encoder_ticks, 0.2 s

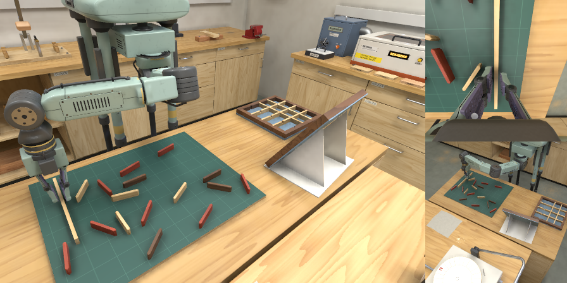R joints 8 107 90 94 -107 -89 -101, 523 -442 45, 0 0 -100, -1 -100 0, 15. Torso joints 616. Base. Camera 1146 -441 548, -65 53 -55, 61 79 4
2140,3264,3074,3114,832,1037,896,15,616,0,0,2048

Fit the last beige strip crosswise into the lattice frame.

2139,3254,3082,3121,843,1046,892,15,616,0,0,2048
